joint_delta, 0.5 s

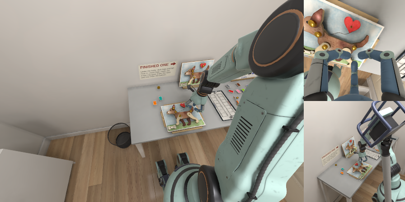R joints 22 15 123 6 34 74, 346 -147 81, 0 0 -100, -20 -98 0, 20, tips 0 -18 132, 16 9 132, -16 9 133. Torso joints 228. Base. Camera 46 195 665, 57 -12 -81, -21 -98 0

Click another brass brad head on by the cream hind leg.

R502501499501501497501t500500500i499499500m500500500 B500483500
